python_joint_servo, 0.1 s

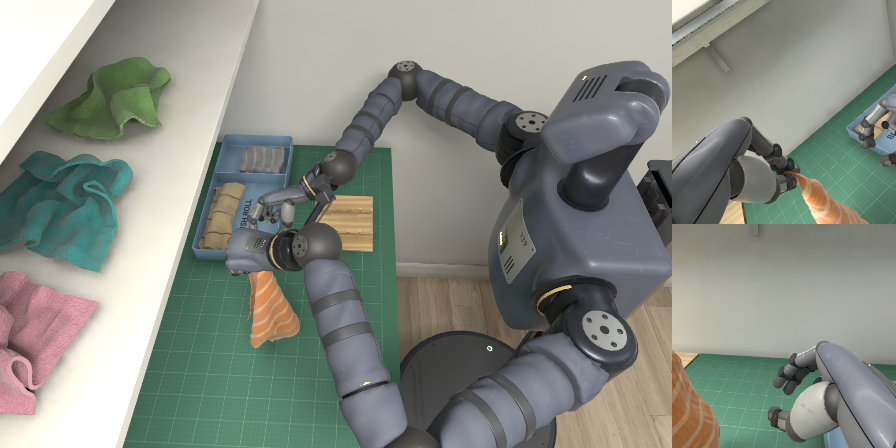R joints 86 48 -95 112 29 -44 114, 611 -78 1009, 28 60 -75, 96 -19 21, 20, tips 14 29 124, 23 64 125, 6 65 125, -10 41 65, -21 39 60. L joints 94 37 -78 105 59 -67 60, 605 58 1117, 20 -20 -96, -94 24 -24, 0, tips 13 -39 125, 24 -47 125, 7 -50 126, -10 -43 56, -22 -42 51. Torso joints 680. Base. Camera 425 547 1840, 3 -63 -78, -100 -5 0
right.servo_j([1.500, 0.835, -1.662, 1.957, 0.504, -0.768, 1.985])
right.gripper.move(0.020)
right.move_thumb(0.014, 0.029, 0.124)
right.move_index(0.023, 0.064, 0.125)
right.move_middle(0.006, 0.065, 0.125)
right.move_ring(-0.010, 0.041, 0.065)
right.move_little(-0.021, 0.039, 0.060)
left.servo_j([1.649, 0.651, -1.368, 1.824, 1.038, -1.165, 1.040])
left.gripper.move(0.000)
left.move_thumb(0.013, -0.039, 0.125)
left.move_index(0.024, -0.047, 0.125)
left.move_middle(0.007, -0.050, 0.126)
left.move_ring(-0.010, -0.043, 0.056)
left.move_little(-0.022, -0.042, 0.051)
torso.move(0.680)
base.move(0.000, 0.000, 0.000)

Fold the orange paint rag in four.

right.move_thumb(0.015, 0.029, 0.124)
right.move_ring(-0.010, 0.041, 0.066)
right.move_little(-0.021, 0.040, 0.060)
left.move_thumb(0.017, -0.057, 0.119)
left.move_index(0.022, -0.041, 0.122)
left.move_middle(0.006, -0.043, 0.122)
left.move_little(-0.021, -0.042, 0.051)
